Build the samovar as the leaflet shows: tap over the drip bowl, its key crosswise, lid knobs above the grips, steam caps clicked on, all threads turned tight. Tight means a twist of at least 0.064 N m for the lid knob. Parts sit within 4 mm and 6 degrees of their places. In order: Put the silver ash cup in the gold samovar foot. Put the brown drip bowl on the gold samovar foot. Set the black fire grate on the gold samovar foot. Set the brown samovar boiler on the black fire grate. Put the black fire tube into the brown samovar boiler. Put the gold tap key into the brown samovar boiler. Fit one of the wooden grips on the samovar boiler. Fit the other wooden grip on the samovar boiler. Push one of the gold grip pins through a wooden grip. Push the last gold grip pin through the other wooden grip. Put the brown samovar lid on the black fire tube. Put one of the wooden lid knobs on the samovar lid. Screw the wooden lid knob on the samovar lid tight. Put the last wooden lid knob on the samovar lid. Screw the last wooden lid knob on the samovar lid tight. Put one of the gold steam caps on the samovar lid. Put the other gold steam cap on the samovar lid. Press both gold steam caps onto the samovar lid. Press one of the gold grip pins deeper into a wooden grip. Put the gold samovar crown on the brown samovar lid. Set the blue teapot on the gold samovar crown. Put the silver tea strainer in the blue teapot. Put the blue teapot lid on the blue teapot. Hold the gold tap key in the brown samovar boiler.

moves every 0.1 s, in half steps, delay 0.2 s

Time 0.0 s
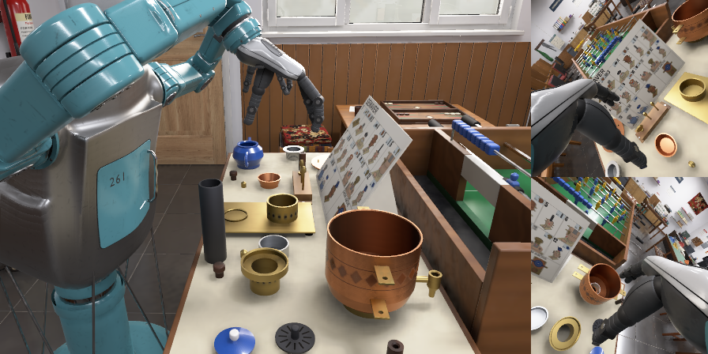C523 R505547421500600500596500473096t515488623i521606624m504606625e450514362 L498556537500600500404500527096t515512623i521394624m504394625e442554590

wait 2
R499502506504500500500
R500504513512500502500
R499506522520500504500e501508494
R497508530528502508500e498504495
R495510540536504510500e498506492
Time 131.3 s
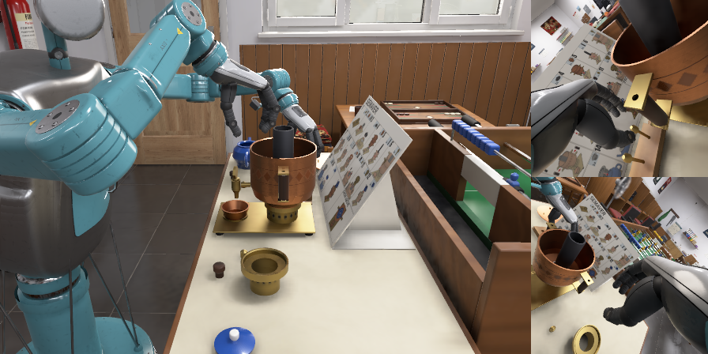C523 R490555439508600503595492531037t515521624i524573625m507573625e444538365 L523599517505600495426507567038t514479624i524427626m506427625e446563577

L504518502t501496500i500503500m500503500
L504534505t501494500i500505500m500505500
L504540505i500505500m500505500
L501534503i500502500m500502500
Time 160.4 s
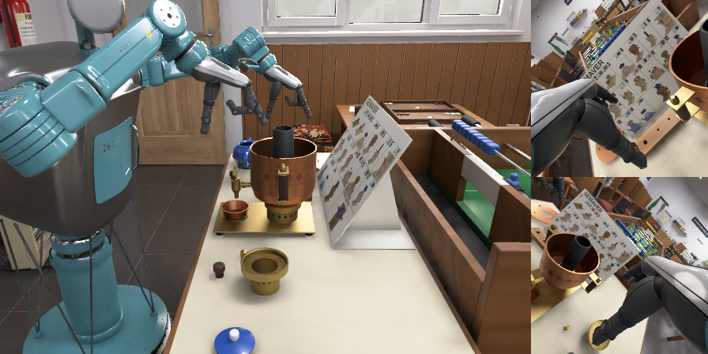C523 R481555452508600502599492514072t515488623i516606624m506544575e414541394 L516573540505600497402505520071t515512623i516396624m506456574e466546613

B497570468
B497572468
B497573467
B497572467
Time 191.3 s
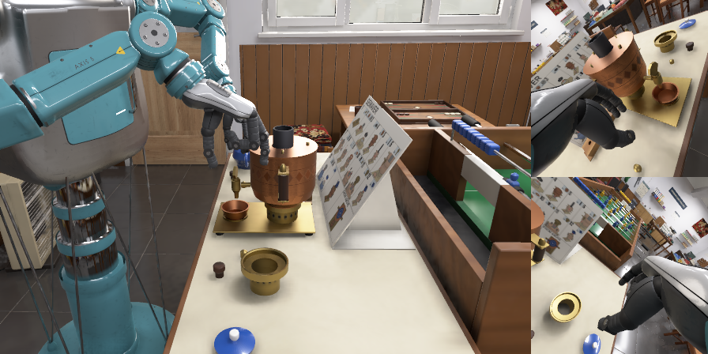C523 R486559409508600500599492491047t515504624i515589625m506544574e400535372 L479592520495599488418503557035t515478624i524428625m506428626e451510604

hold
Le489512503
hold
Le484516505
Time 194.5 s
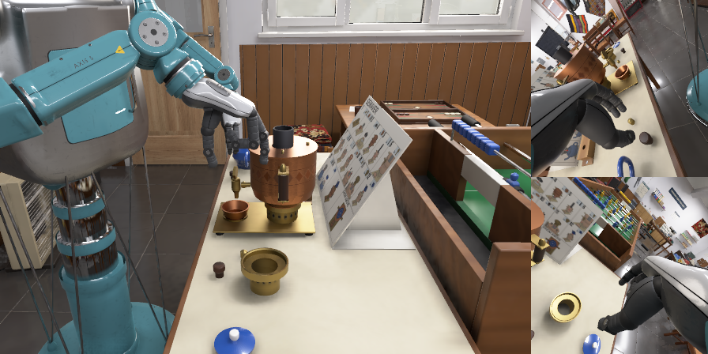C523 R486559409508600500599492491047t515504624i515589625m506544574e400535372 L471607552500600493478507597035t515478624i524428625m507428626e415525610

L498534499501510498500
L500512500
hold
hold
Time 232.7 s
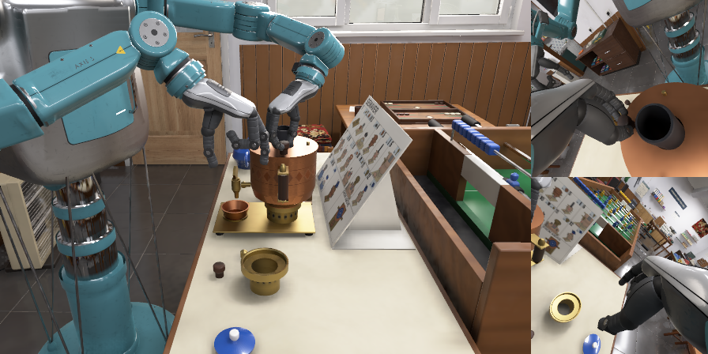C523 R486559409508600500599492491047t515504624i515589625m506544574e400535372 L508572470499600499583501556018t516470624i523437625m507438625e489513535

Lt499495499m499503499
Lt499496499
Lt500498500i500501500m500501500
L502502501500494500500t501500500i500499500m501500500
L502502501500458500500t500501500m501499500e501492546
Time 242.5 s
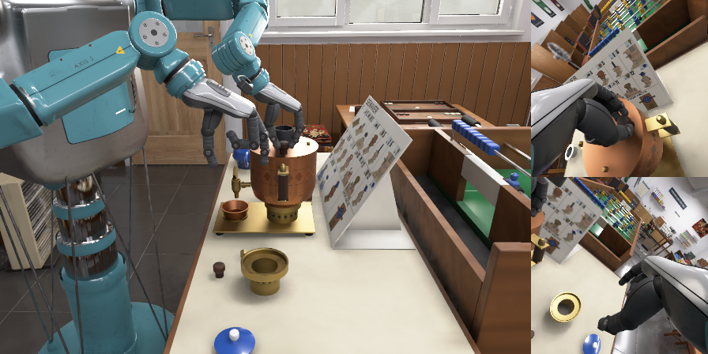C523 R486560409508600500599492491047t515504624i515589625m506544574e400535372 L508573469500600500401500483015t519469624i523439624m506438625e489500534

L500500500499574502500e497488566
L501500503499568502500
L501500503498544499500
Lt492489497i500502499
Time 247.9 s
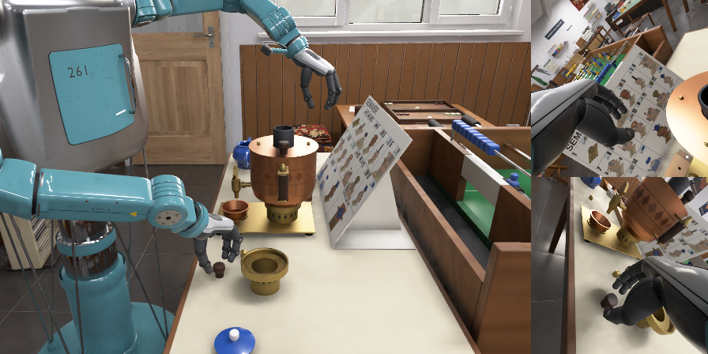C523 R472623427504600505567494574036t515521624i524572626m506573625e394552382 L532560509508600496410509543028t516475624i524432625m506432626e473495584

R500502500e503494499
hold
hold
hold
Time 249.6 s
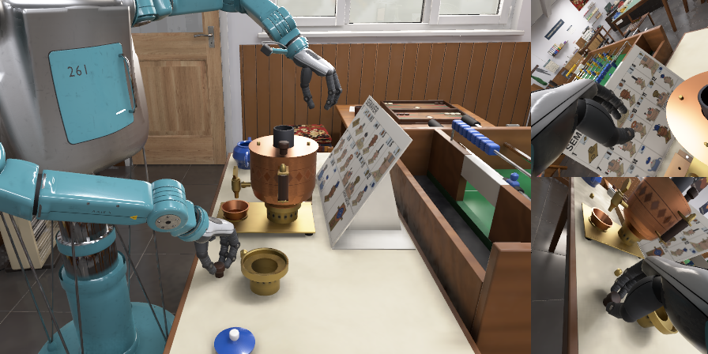C523 R472623427504600505567494574016t515531624i524562625m506562625e394551381 L532560509508600496410509543028t516475624i524432625m506432626e473495584

R502460501t501509498
R501458498t501508498i499496499m499495498
R500472500m499496498
Ri500497499
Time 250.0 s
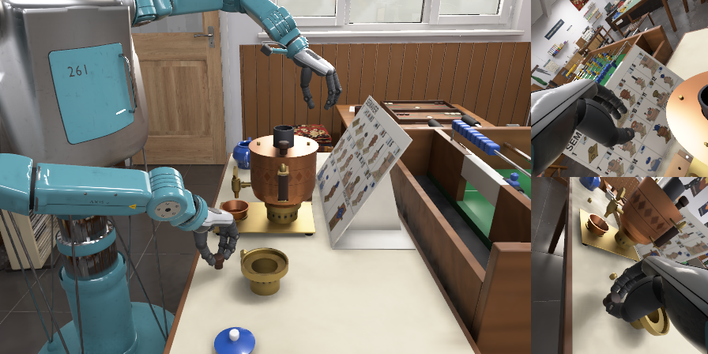C523 R473617427504600505567494574017t516530624i524562625m507561625e394549378 L532560509508600496410509543028t516475624i524432625m506432626e473495584

Rt500508498
Rt500507498m500497499
R499498502t500508498
R492484507500492500500m500496499
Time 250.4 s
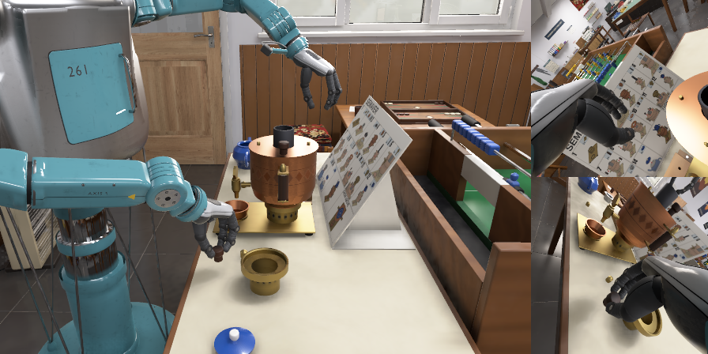C523 R472614427504600505567494574017t515530624i524562625m506561625e394548378 L532560509508600496410509543028t516475624i524432625m506432626e473495584

R481466515500484500500
R473448522501474498500
R464438529500468500500
R462430529500466500500
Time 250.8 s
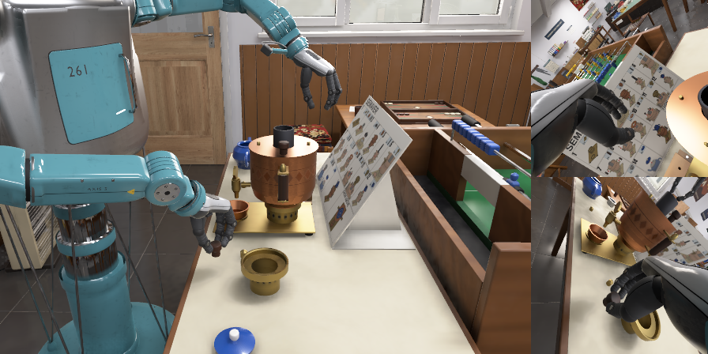C523 R470609429504600506561493579017t515530624i524562625m506561625e393546375 L532560509508600496410509543028t516475624i524432625m506432626e473495584

R460428533500464500500
R460426533500464500500
R457426534500464500500e516468488
R458426532502464501500
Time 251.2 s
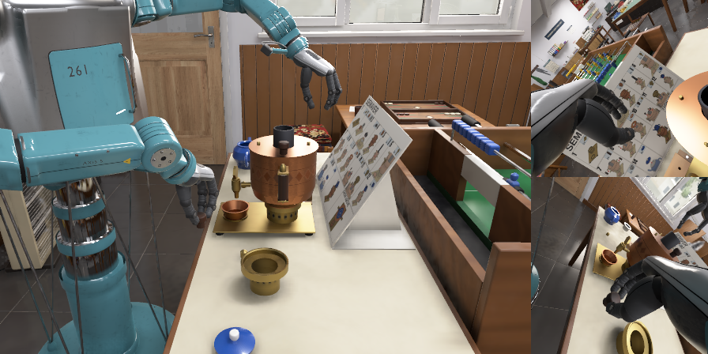C523 R462595436503600506539493592017t515530624i524562625m506561625e394541372 L532560509508600496410509543028t516475624i524432625m506432626e473495584

R461430531502464501500
R467438528502470501500
R474450523499476502500
R484472512499486502500
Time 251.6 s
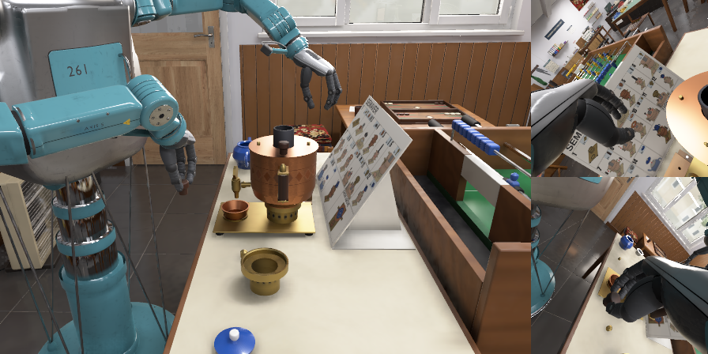C523 R453580442502600507514493599017t515530624i524562625m506561625e397535370 L532560509508600496410509543028t516475624i524432625m506432626e473494584

hold
hold
hold
B501502504
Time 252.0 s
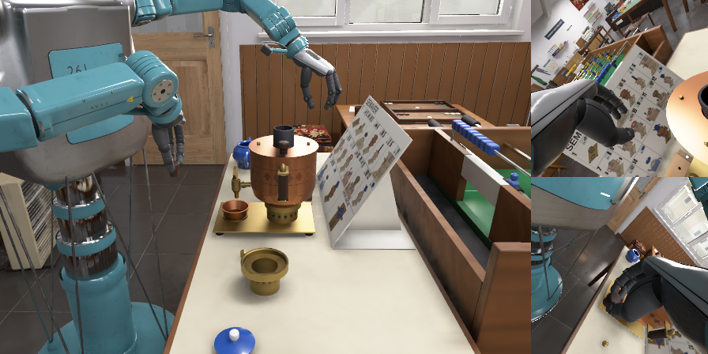C523 R450574444501600507506493600017t515530624i524562625m506561625e399534370 L532560509508600496410509543028t516475624i524432625m506432626e473494584

B503507515
B505513532
B507519547
B508524558
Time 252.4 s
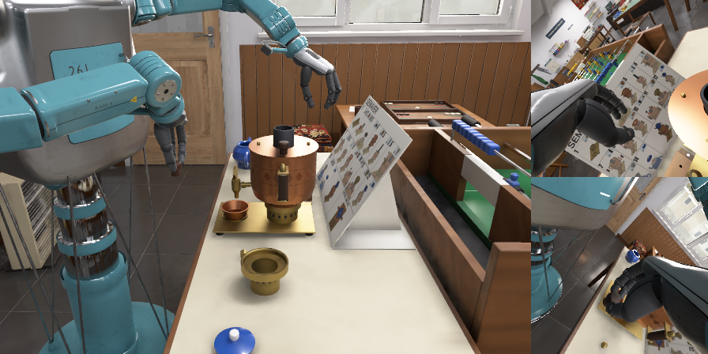C523 R453574448501600507503493600017t515530624i524562625m506561625e406534374 L533560515508600496409509540028t516475624i524432625m506432626e471494591

B509527565
B510528567
B510527564
B508524557
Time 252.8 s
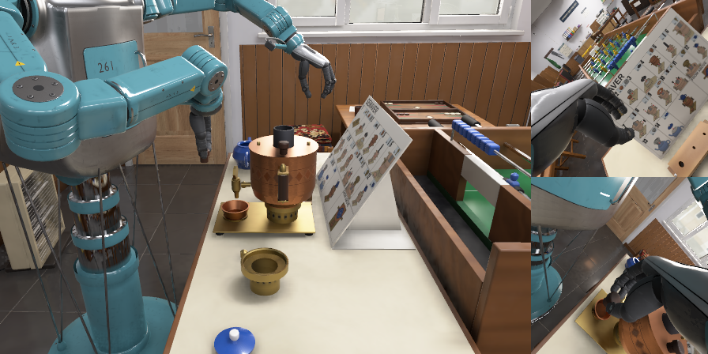C523 R467575471499600507485493599017t515530624i524562625m506561625e436534391 L534560552508600498403509523028t516475624i524432625m506432626e458494616

Rt502508498 B506519547
B505513533
B503506516
hold
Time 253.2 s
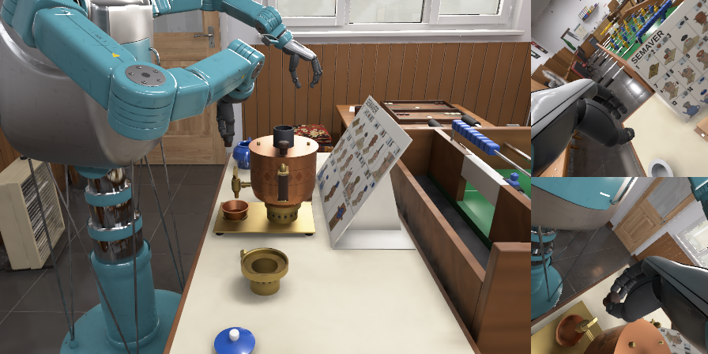C523 R476574494498600506469493595017t516530624i524562625m506561625e456534407 L528560585509600499401509507028t516475624i524432625m506432626e445494633

hold
hold
hold
hold
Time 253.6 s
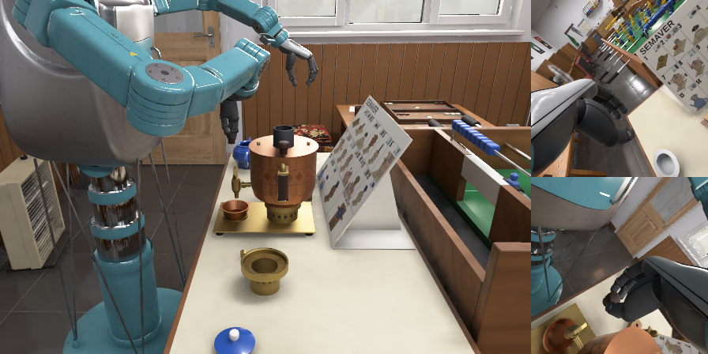C523 R476574496498600507468493594017t516530624i524562625m506561625e457534408 L527560587509600499401509506028t516475624i524432625m506432626e444494634

hold
R511482501500492500500
R527464505500480500500
R545450506501472498500
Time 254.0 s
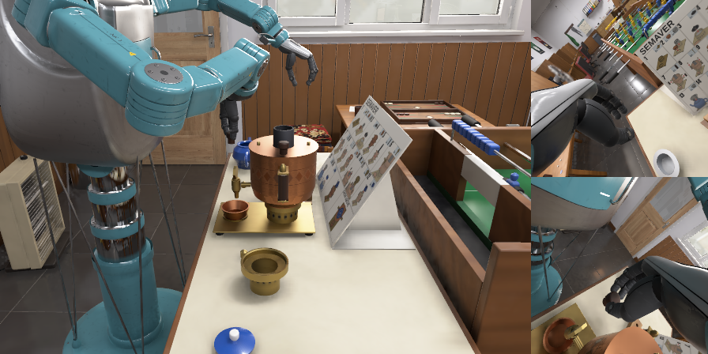C523 R477573496498600507466493594017t516530624i524562625m506561625e458533408 L527560587509600499401509506028t516475624i524432625m506432626e444494634

R557448508501466498500
R571460511499464497500t500508498i499496499m500496498
R581472514499464497500
R584474513501462498500
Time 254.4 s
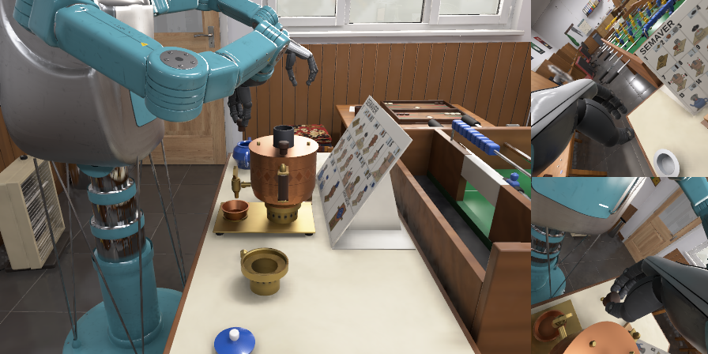C523 R487564497497600507448493585017t516530624i524562625m506561625e467527419 L528560587509600499401509506028t516475624i524432625m506432626e444494634

R580472511501462498500
R570484510499464497500
R556504509500466496500
R531530505499472497500
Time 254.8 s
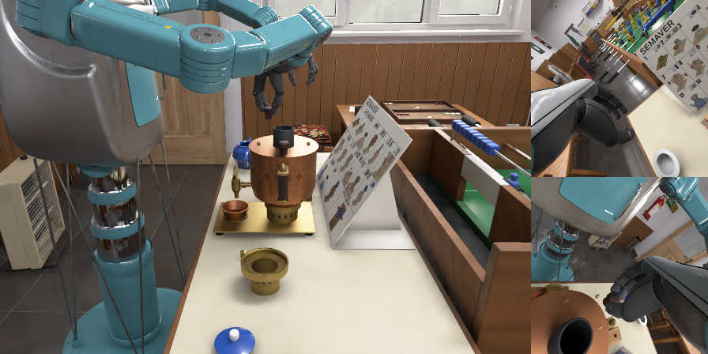C523 R505559500496600507424492565017t516530624i524562625m506561625e475519439 L528560587509600499401509506028t516475624i524432625m506432626e444494634

R511546501499482497500
R503534499499492497500
R501514498
hold
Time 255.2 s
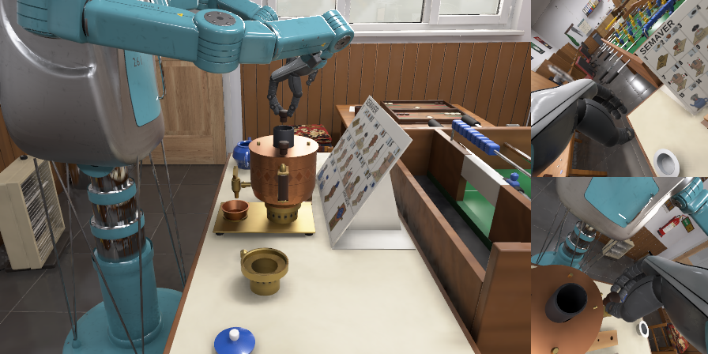C523 R509565501496600507416493553017t516530624i524562625m506561625e476518450 L528560587509600499401509506028t516475624i524432625m506432626e444494634

R500500500498500499500
R500502500
R499510497
R500520496497500501500
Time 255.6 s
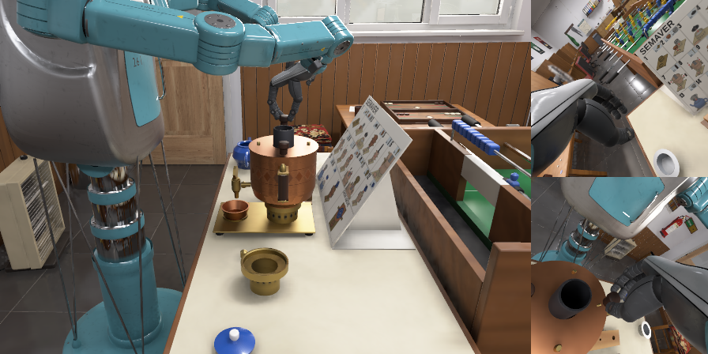C523 R509565501496600506415494553017t516530624i524562625m506561625e476518450 L528560587509600499401509506028t516475624i524432625m506432626e444494634

R502520496
R500514500
R500510500
R500510500
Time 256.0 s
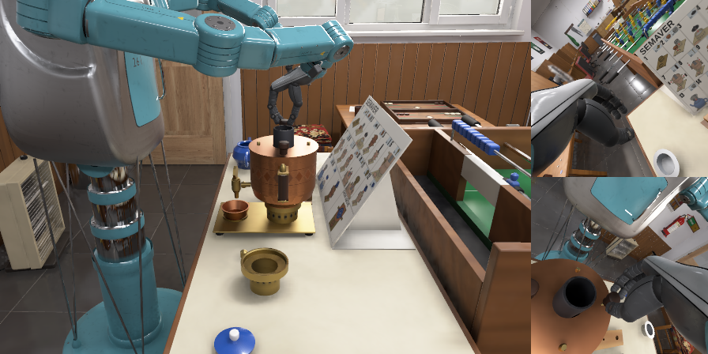C523 R509569500496600505415494553017t516530624i524562625m506561625e475519451 L528560587509600499401509506028t516475624i524432625m506432626e444494634

R500510500
R500508500t499508498
R500508500
R500510500
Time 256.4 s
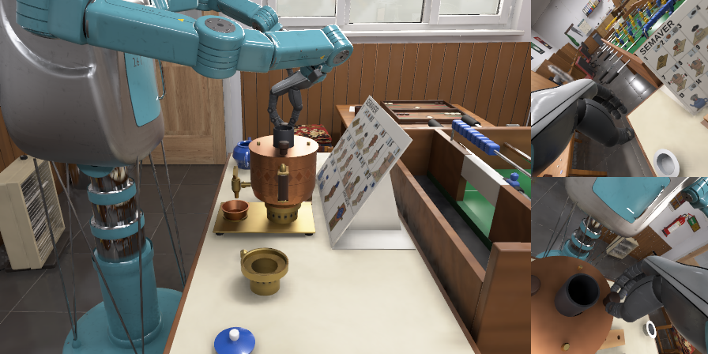C523 R509571500496600505415494553016t516530624i524562625m506561625e475520452 L528560587509600499401509506028t516475624i524432625m506432626e444494634

hold
Rt500506499i499498500m500497499
hold
hold
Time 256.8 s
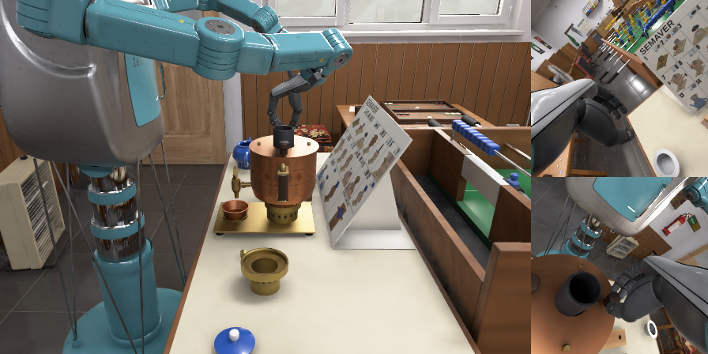C523 R509572500496600505416494553017t515530624i524563625m506562625e475520452 L528560587509600499401509506028t516475624i524432625m506432626e444494634

R500500500500540500500t500505499e497514437
R501500498498582499500t500504499
R499500497500600500500m500498499
R499500497502602501500
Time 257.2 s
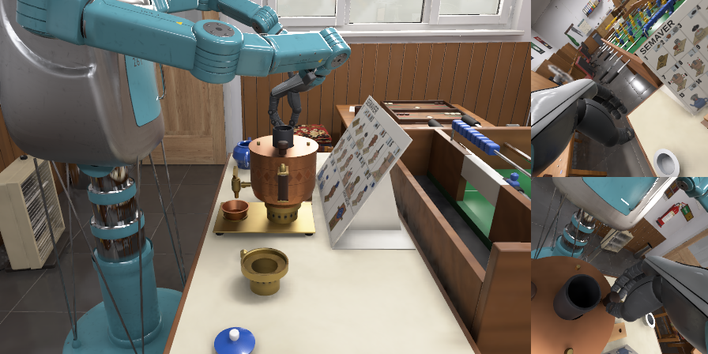C523 R510572500499600505441496580017t515530624i524563626m506561625e474523440 L528560587509600499401509506028t516475624i524432625m506432626e444494634

R500500500502602501500
R500500500502602501500
R498500499503598499500
R498500499503594499500
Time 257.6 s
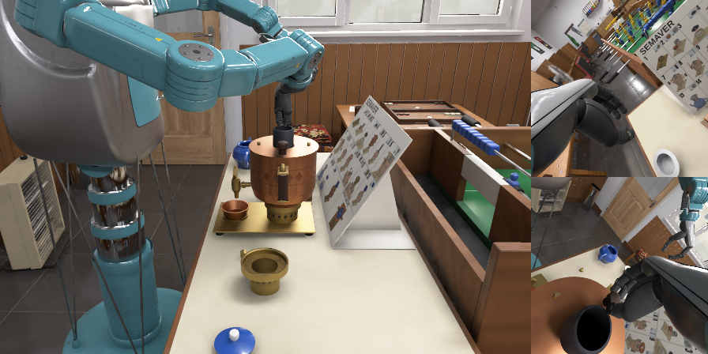C523 R510572500502600504501496600017t514530624i523563625m506562625e466529419 L527560587509600499401509506028t516475624i524432625m506432626e444494634

R497500501502594501500
R499500502502596501500
R499500502500598500500
R501500503500600500500
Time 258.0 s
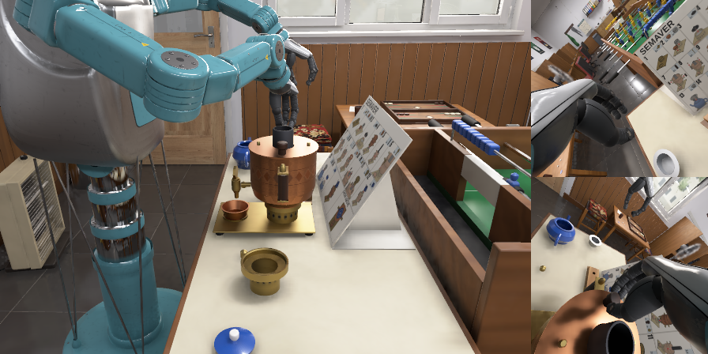C523 R509572499505600502564495576017t514530624i523562625m506562625e462531414 L528560587509600499401509506028t516475624i524432625m506432626e444494634

R501500503500602500500t502505499m500497499
R502500501498604499500
R500500500498604499500
R500500500497602501500
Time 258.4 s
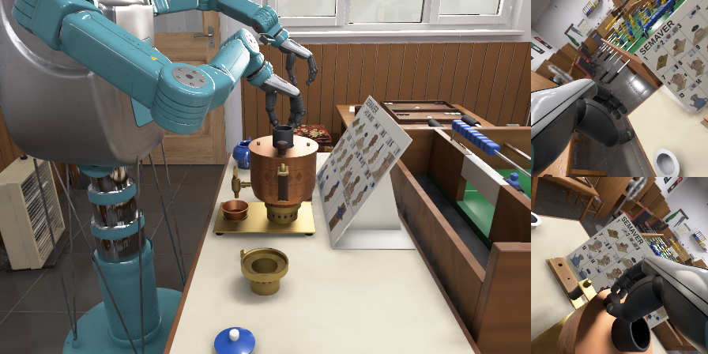C523 R510572500505600499599495514017t514530624i523562625m506561625e464539427 L528560587509600499401509506028t516475624i524432625m506432626e444494634

R498500504499592502500e522490591
R497500505499578502500e549422562
R499500502497570501500e559382547
R500500496496550503500e538410536
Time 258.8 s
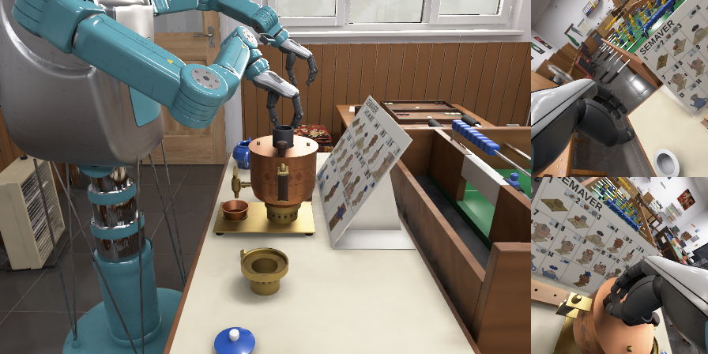C523 R509572500503600497587496451017t514530624i523563625m506562625e469535444 L528560587509600499401509506028t516475624i524432625m506432626e444495634

R500498496496524503500
Rt502504499m500498500
Rt502503499
hold
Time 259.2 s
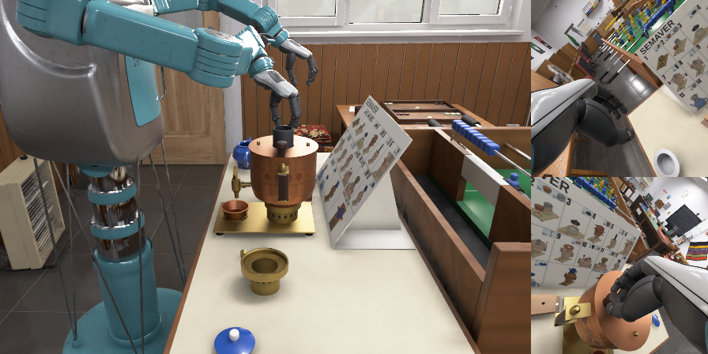C523 R509572500502600495574495432017t515530624i523563625m506561625e474524448 L528560587509600499401509506028t516475624i524432625m506432626e444494634

Rt501504499
R500500500502500501500t500503500i500499500m500499500
R497504501507498504500t500501500m500499500e502494488
R496504500511498506500t500499500i500501500m500501500e503492481
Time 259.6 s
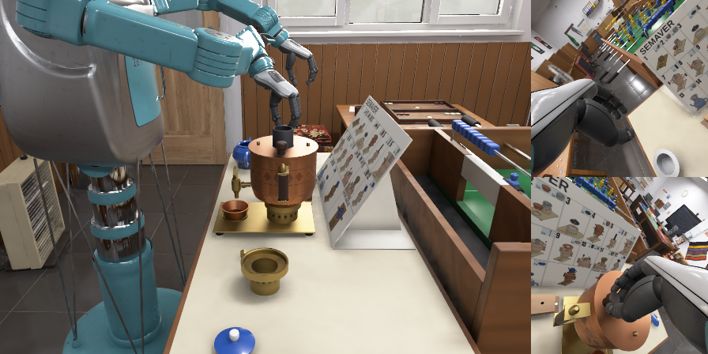C523 R509572499502600495574495432018t516529624i523563626m506561625e474524448 L528560587509600499401509506028t516475624i524432625m506432626e444494634

R496504500507498504500t500498500i500501500m500502500
R498502499504486502500t500497500i500502500m500502500
R500502500500448500500t500497500i500502500m500503500
R500500500500412500500t500497500i499504500m500504500e497474421
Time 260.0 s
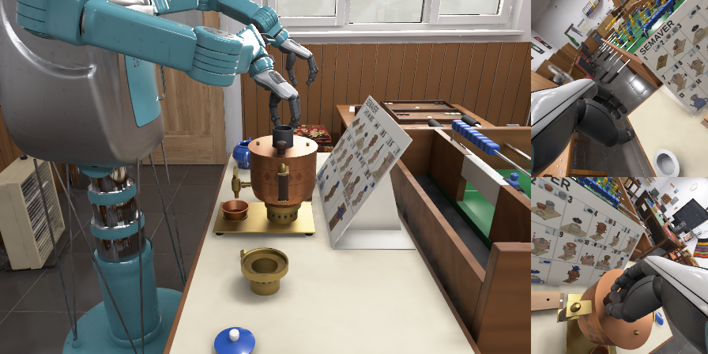C523 R509572500499600500577501436022t516527624i524565626m506563626e474523445 L528560587509600499401509506028t516475624i524432625m506432626e444495634

R500500500500394500500
R500500500502390501500m500503500
R500500500502388501500i501501500e479474407
R501498498502390501500
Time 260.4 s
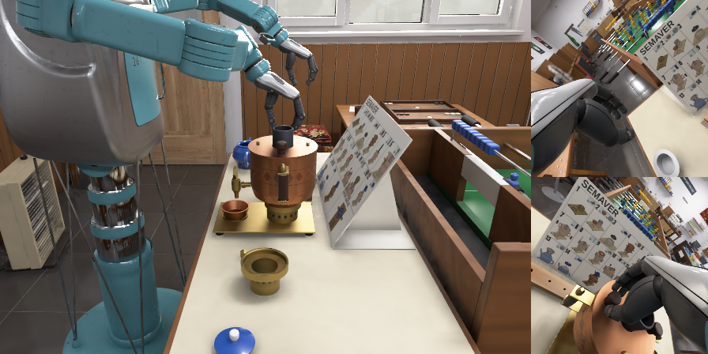C523 R509573500499600499600501501028t515525624i523569626m506567626e472518427 L527560587509600499401509506028t516475624i524432625m506432626e444494634

R499500497502396501500
R501500498502402501500e488468462
R503498499502410501500
R504496500504418500500
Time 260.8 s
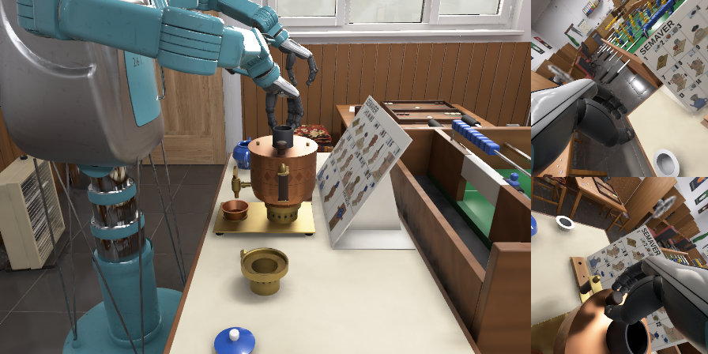C523 R508573499499600498571502570029t515525624i524569626m506569626e469512415 L527560587509600499401509506028t516475624i524432625m506432626e444494634

R504498500504422500500
R504498500502422501500
R502500501500420500500t499500500e508548536
R500502500500412500500
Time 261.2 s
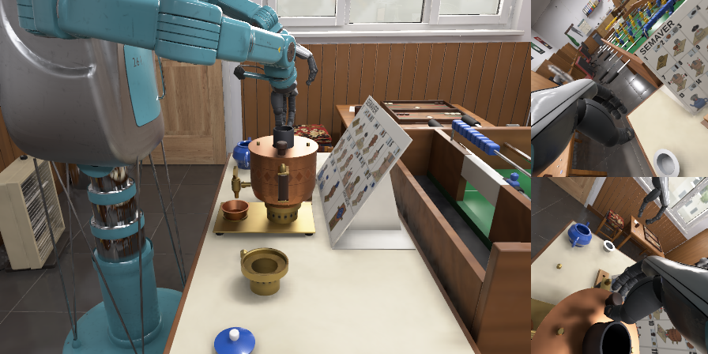C523 R509572500499600499513501599028t516526624i524569626m506569626e470511416 L527560587509600499401509506028t516475624i524432625m506432626e444494634

R499504497500402500500
R501502498500392500500t498498500
R499500502500388500500t500499500
R498498504500404500500
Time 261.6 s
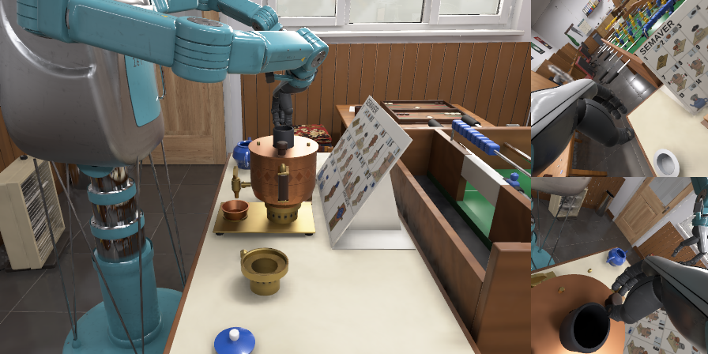C523 R509573499500600500453500588029t515525624i524569626m506569626e473518431 L528560587509600499401509506028t516475624i524432625m506432626e444494634

R499498502500446500500
hold
hold
hold
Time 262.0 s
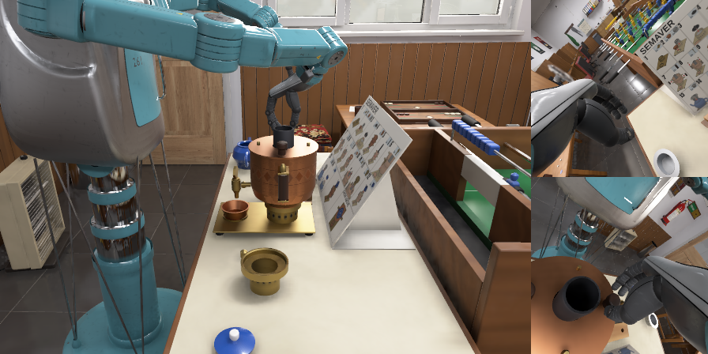C523 R509572500499600501420499560030t515524624i524569626m506569626e476517446 L528560587509600499401509506028t516475624i524432625m506432626e444494634

hold
Rt500502500i500496500m500497500
R500502500t500505500i500493500m500494500
R500502500498502499500t500505500
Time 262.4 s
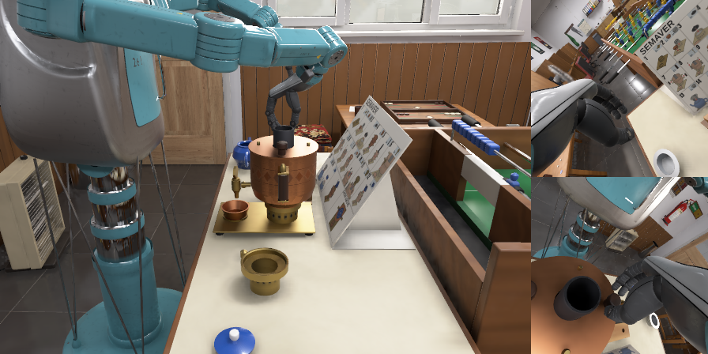C523 R509572500500600501420499560027t515525624i524567626m506567626e476517446 L528560587509600499401509506028t516475624i524432625m506432626e444494634

Rt500501499i500498499m500499499
R498500499500504500500t500504499i499498499m500499499
R498500499500510500500t500508498i499497498m500498498
R500500500500544500500e495504445
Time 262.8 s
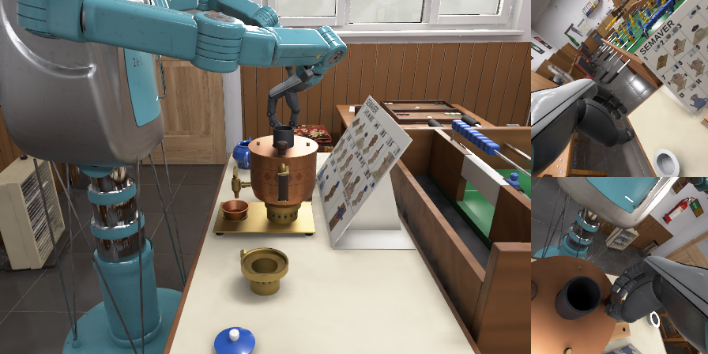C523 R509573500500600500421500561021t515527624i524563625m506564625e476517446 L528560587509600499401509506028t516475624i524432625m506432626e444494634

R500500500500582500500t501508498i500496499m500497499
R501500498500604500500
R501500498502608501500e472498395
R500500500502600501500m500496499
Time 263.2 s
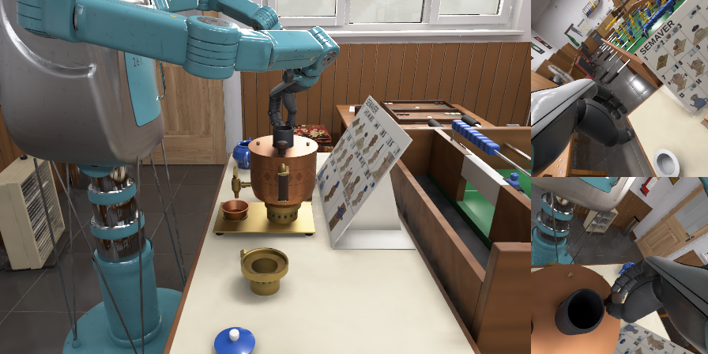C523 R509573500500600499460501592017t515530624i524562625m506563624e473519429 L528560587509600499401509506028t516475624i524432625m506432626e444494634

R498500499502592501500
R498500499500586500500
R498500499500584500500
R500500500501584498500e492500485
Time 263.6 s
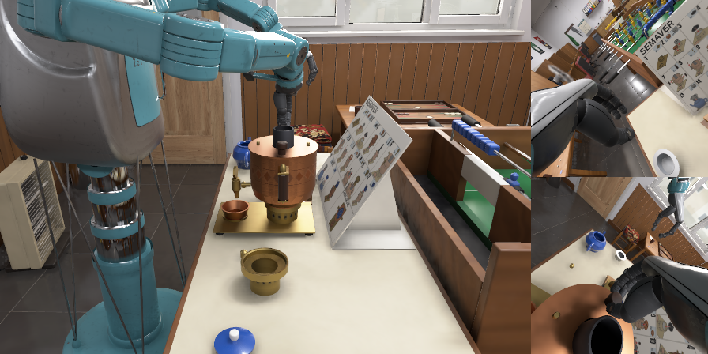C523 R509573500499600499527501596017t515530624i524561625m506563625e469515415 L528560587509600499401509506028t516475624i524432625m506432626e444494634

R500500500501588498500
R500500500500592500500
R500500500500598500500
R500500500499606497500
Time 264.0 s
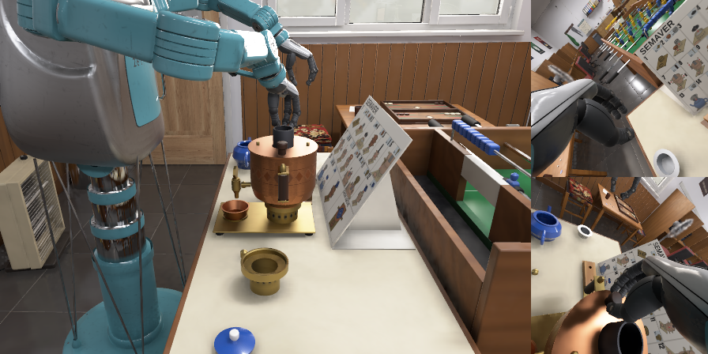C523 R509573500498600500584501555017t515530624i524562625m506563625e468517415 L528560587509600499401509506028t516475624i524432625m506432626e444494634

R502500501499612497500e521526579
R502500501498614499500
R500500500498614499500
R500500500497612501500e518500602
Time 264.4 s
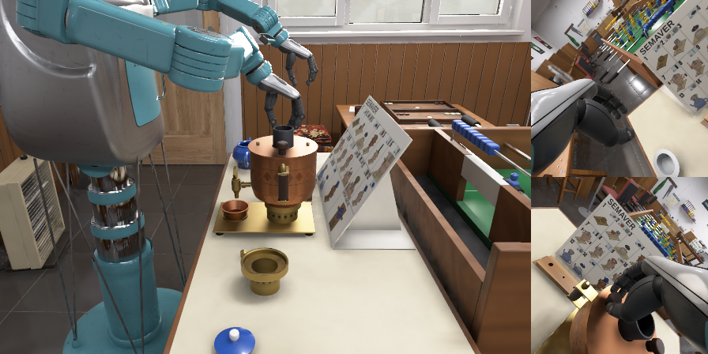C523 R509573500499600501599501488017t515530624i524561625m506563625e472523430 L528560587509600499401509506028t516475624i524432625m506432626e444494634

R500500500497592501500e519474585
R500498500496550498500
hold
hold
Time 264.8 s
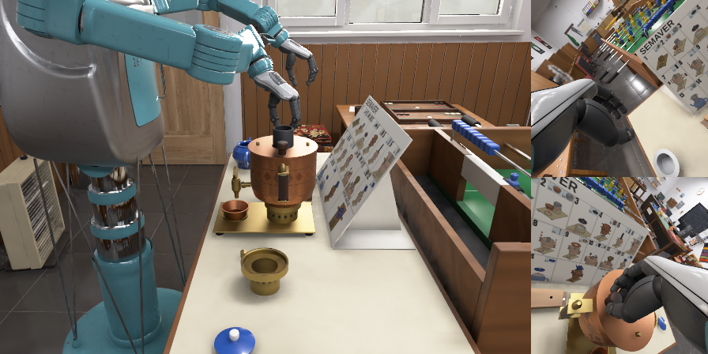C523 R509573500500600500574500432017t515530624i524561625m506563625e475521446 L528560587508600499401509506028t516475624i524432625m506432626e444494634

hold
hold
Rt502507499i499496499
R501498498
hold
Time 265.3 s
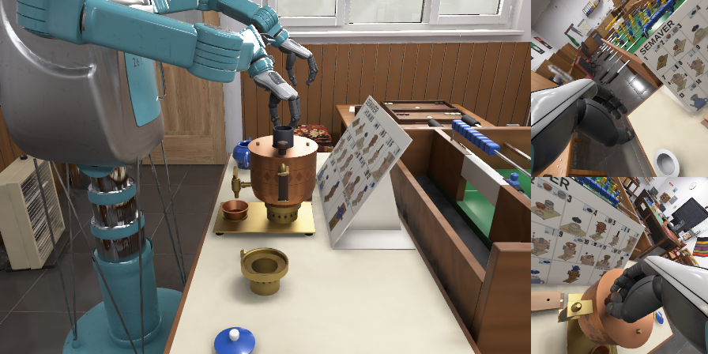C523 R509573500500600500574500432017t515530624i524561625m506563625e475522446 L528560587509600499401509506028t516475624i524432625m506432626e444494634

hold
Rt501508498i499495499m500495499
hold
Rt501506499i499496499m500496499
Rt500502499i500499499m500499499e503490499
R500500500500494500500t500499500i500501500m500501500e505480496
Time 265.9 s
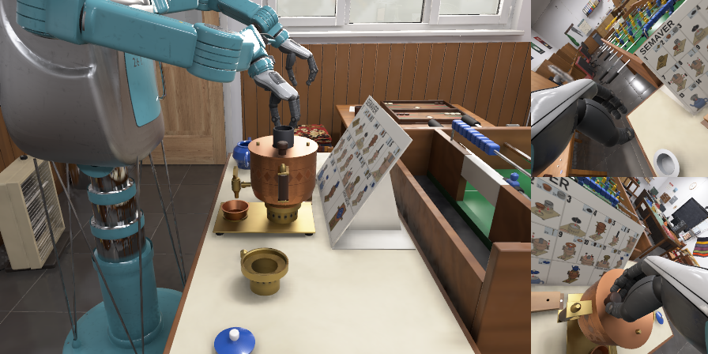C523 R509573500500600500574500432017t516530624i524561625m507562625e475521446 L528560587509600499401509506028t516475624i524432625m506432626e444494634

R500500500500458500500t500499500i500502500m500502500e505468464
R500500500502418501500t500499500i500502500m500502500
R498500499502396501500t500498500i500503500m500503500
R498500499500390500500t500496500i500504500m500504500
